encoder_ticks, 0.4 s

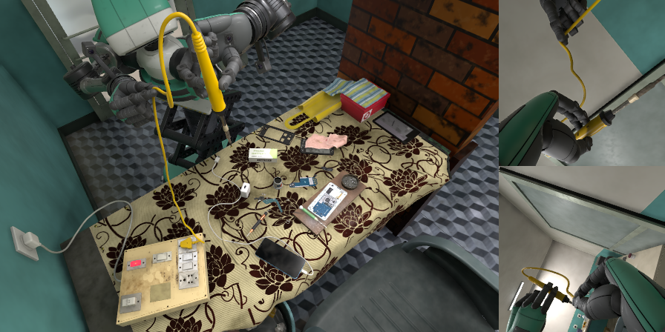R joints 118 -21 -63 57 13 -19 170, 500 384 578, -16 91 39, 98 17 1, 0, tips 16 41 124, 17 51 126, 7 45 63, -10 43 56, -22 42 51. L joints 40 136 -7 76 -4 34 47, 517 535 656, 86 50 7, -50 87 2, 14, tips 14 -31 124, 24 -60 125, 6 -61 125, -10 -43 56, -22 -42 50. Torso joints 133. Camera 799 755 937, -50 -30 -81, -44 90 -7
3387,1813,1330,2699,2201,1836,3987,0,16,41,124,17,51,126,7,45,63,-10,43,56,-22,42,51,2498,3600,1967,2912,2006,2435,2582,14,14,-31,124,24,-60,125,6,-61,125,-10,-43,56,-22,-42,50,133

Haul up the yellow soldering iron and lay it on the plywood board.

3399,1803,1329,2676,2212,1843,3983,0,17,62,115,21,29,116,7,44,63,-10,44,55,-21,41,52,2492,3602,1982,2910,2007,2415,2575,0,16,-49,118,22,-50,122,5,-52,121,-10,-43,56,-21,-41,51,133
